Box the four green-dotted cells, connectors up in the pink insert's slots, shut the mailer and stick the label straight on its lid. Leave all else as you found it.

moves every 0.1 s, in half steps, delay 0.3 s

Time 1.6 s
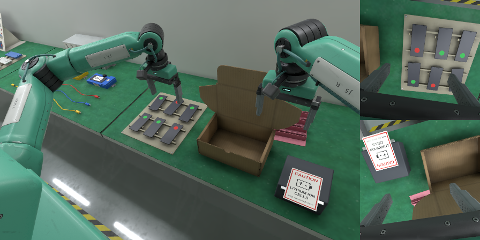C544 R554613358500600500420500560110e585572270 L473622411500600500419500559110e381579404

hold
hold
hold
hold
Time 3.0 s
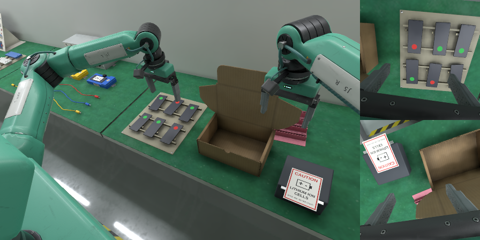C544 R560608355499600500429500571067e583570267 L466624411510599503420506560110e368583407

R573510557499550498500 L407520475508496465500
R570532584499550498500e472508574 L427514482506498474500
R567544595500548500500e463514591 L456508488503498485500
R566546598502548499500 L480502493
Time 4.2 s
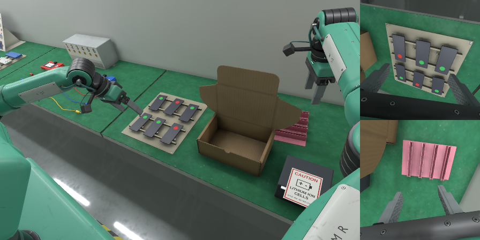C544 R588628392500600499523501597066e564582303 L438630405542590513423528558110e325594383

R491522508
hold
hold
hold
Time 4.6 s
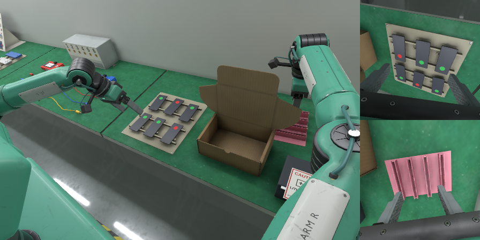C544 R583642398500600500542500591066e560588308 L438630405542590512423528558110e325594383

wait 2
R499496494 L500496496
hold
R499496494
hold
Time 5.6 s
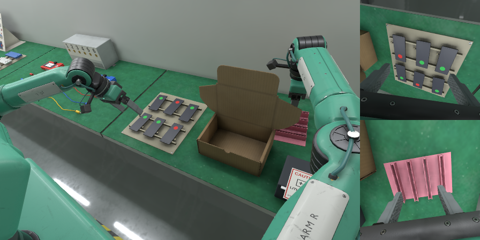C544 R582642398500600500542500591066e561588307 L438630404542590512423528558110e325594383

R503552494
R503554494
R502548496500502500500
R501540497
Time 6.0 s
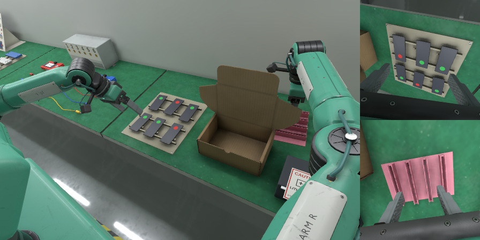C544 R583649398500600500543500590063e561592307 L438630404542590512423528558110e325594383

R498532497
R500522496
R500516496503500501486
hold
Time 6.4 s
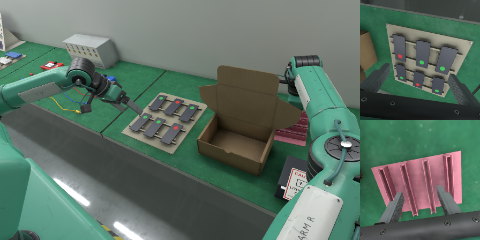C544 R583659398500600499543501590063e561597307 L438630404542590512423528558110e325594383

R501500497500500500500
hold
R498496497 L501500497500500500460
R500490496500500500497 L510502501499500503460
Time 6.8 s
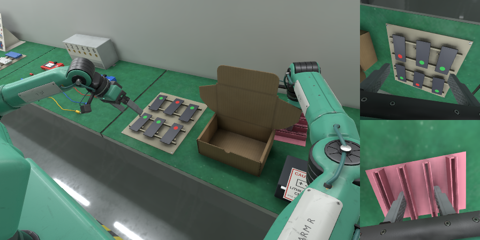C544 R583662398500600500543500590051e561598307 L438630404542590512423528558110e325594383

R503482494 L520506507499500505460
R517470485500496500500 L536514514497498511474
R534464475500490500500 L547520521496498514500
R559462459500484500500 L558524524496498516500e583486558
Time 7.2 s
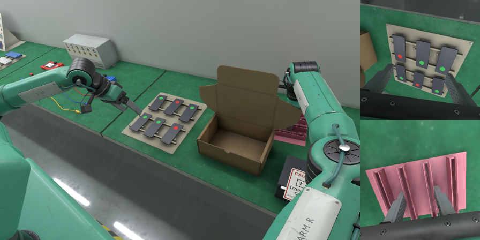C544 R583661397500600500543500590051e562597307 L440630405541591512423527558076e327594386

R576464447500478500500 L562526527496496516500
R585466439501476502500 L563524528496496516500
R587466438501476502500 L560526528494498517500
R589466439500476500500 L560524528496498516500
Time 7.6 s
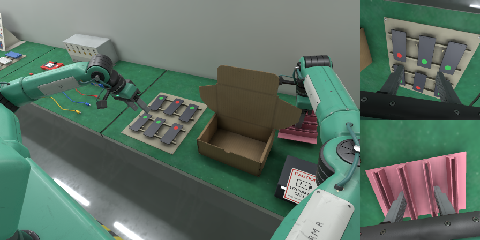C544 R595653390500600500533500594051e567593301 L452636411530595509419520555061e343591397

R587466438499476498500 L561524529497498515500
R572468437500476500500 L561522529496498514500
R553470437500472500500 L563522528496498514500e597496524
R511474436498468501500 L563522528496496514500e594498519
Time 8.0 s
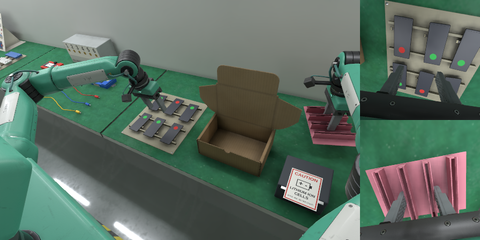C544 R611647379500600500518500598051e574591293 L463641417519598506416513554061e363591406

R469474435498464501500 L561520529498496513500e599500514
R436476433500460500500e542476401 L558520524497498511500
R417478433500458500500 L553516520497498511500
R408476433500456500500 L539512512498498508500
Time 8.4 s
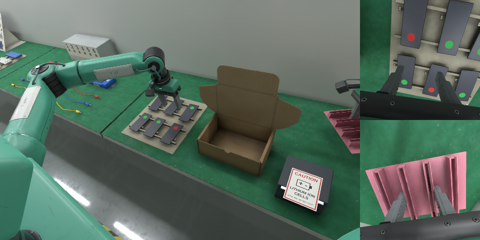C544 R619642366500600500496500600051e582587278 L477646424508600502414506551061e382590410

R408478433498456501500 L526510506499500505500
R409478435499458503500 L513504502
R407478436499458503500
R405478433499456503500
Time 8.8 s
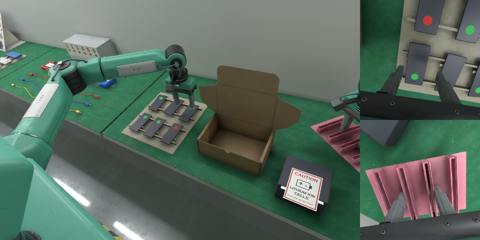C544 R600637350501600500461500592051e589583257 L488650427500600500414500550061e396591411

R406478434498456501500e505492453
R411480446498458501500e501488467
R412484463498464501500
R416492498499474503500
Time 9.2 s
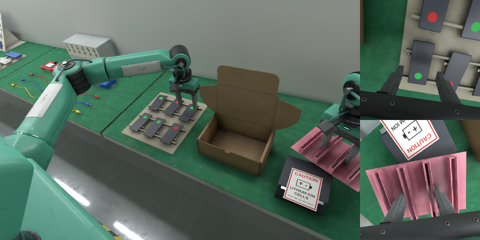C544 R583633338500600500437500577051e591582244 L489651428500600500414500551061e397591411

R419498536499482503500
R422506564500490500500
R422508577500494500500e479490603
R425508583500496500500
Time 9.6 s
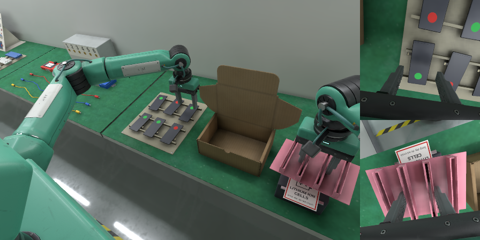C544 R566631334500600500420500560051e590580246 L488650427500600500414500551061e397591411

R425508583500496500500
R425508583500494500500
R427508582
R431508577503496501500e454502592
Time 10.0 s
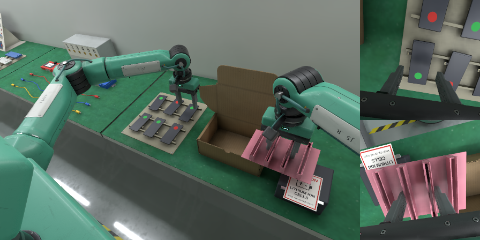C544 R550633350500600499417500556051e585579268 L488651428500600500414500551061e397591411

R439508570503496501500e454500580
R452504553
R468502532502498499500
R485500514
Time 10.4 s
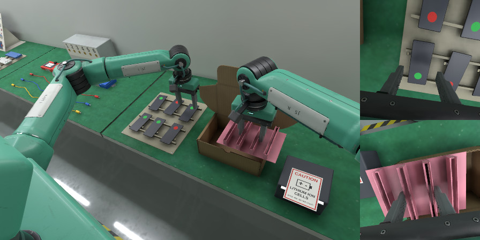C544 R535635368500600499416500554051e576579287 L488651428500600500414500551061e397591411

hold
hold
hold
R503504501 L499508498
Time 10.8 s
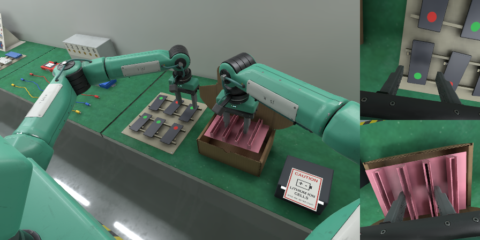C544 R529636375500600500415500553051e572579292 L488651428500600500414500551061e397591411

R503512505 L499518498500498500500
R503530505498500501500 L501532497
R502544503497498499500 L501538497
R503558501 L500536496502498499500
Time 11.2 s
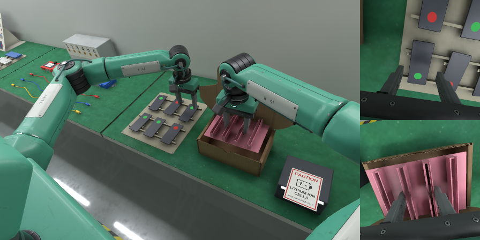C544 R529637375500600500415500553051e572580293 L488652428500600500414500550061e397592411

R500562500 L500528496
R501562497 L499518498
R498558497 L499510498
R498544497
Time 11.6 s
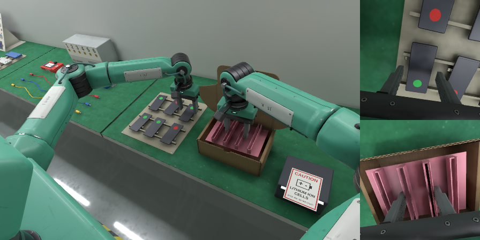C544 R530649376501600498414501552051e572586295 L488661428501600500413500549061e397596411

R499530498
R501518497
R501510497
hold
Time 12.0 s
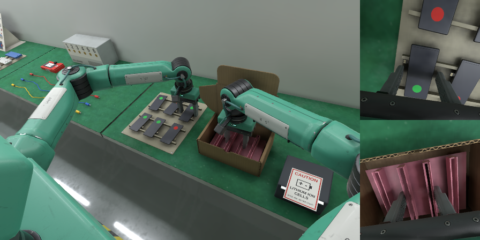C544 R530659376501600499414501552051e572592295 L488662428501600500413500549061e397596411

hold
hold
R499500498500502500515 L501498497501500502494
hold
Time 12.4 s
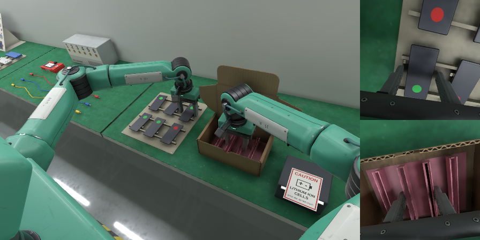C544 R530661376500600499414501552051e572592295 L488662428501600500413500549061e397596411

L501498497500500500500
L499498498500500500494
hold
L499496498500500500494
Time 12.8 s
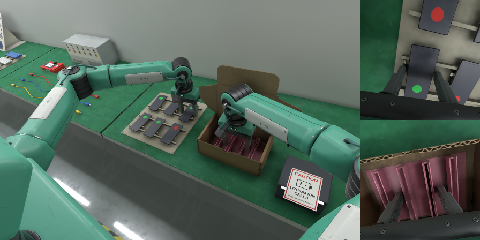C544 R530661376500600499415501552066e572593295 L488662427500600501413500549055e397596411

R501498497
hold
L501498497
L501498497500500500496
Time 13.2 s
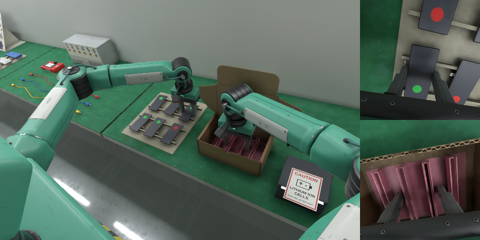C544 R530661376500600499415501552066e572593295 L488662428500600500413500549046e397596411

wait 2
R499482498 L499486498
R501462497 L500474496
R501434495 L493454483498500497500
R505414488500500500494 L484438468495500491500
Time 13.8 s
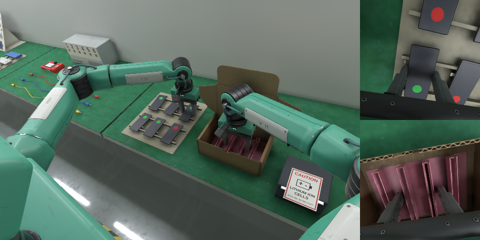C544 R530660376500600499415501552066e572592295 L488661428500600500413500549046e397596411

R510400481e507444480 L472424447492500486500
R515396470500500500494e510444473 L465422428489500481500
R518398464 L469424419487502478500
R521398460500500500494 L480430417483502475500
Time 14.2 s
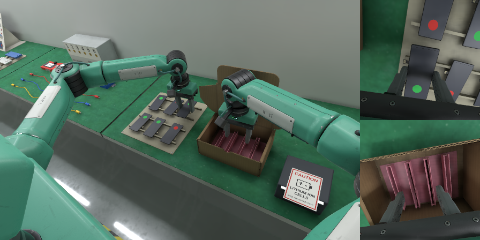C544 R531644374500600499415501552060e573583292 L485650421506600497413507549046e389592411

R522402457 L510446422479500468500
R523404459501500502494 L542462429475500461500e477520497
R518418467 L569476436471502454500e493530500
R514436473500498500494 L587480443469502451500
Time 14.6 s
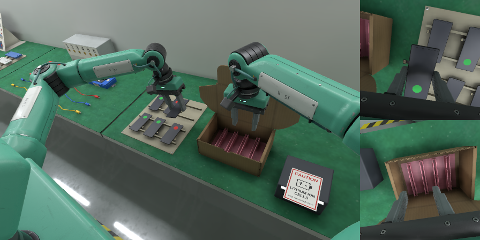C544 R535622366500600500415501552048e576573283 L482635405525596486417529548046e375591409

R509460483 L594484443470500448500
R503482494500500500494 L594482443471500450500
R501494497 L591480442471500450500
R501498497500500500494 L592478444470500448500e537576497
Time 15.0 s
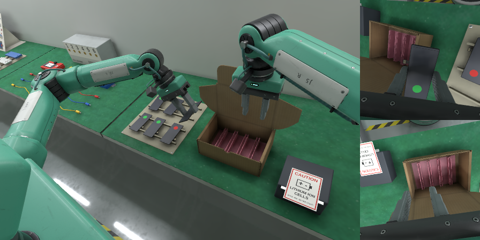C544 R538608361500600500414500551036e578567278 L498631392555577468433564539046e376599409

L591478445470500448500e544584493
R499500498500500500494 L591478445470500448500e552598486
R499498498 L589478446470500448500e565612476
L585480448472500452500
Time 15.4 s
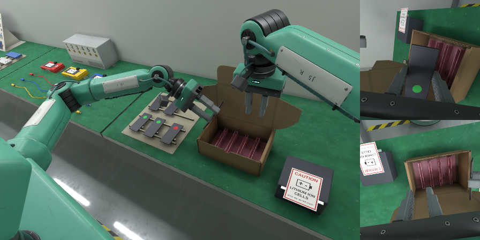C544 R538608361500600500414500552024e578567278 L517627381577544454462590522046e383614409

L577484453479500464500
L569488455485500474500
L550492466491498484500
L531496477
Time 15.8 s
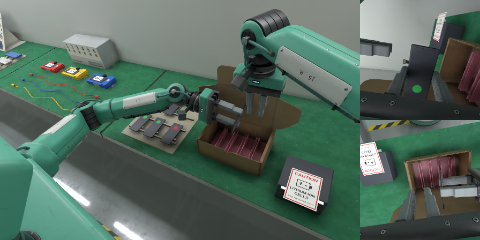C544 R538608361500600500414500552018e578567278 L537623369585505448496600503046e397636403

L513498490
L504498495
hold
hold
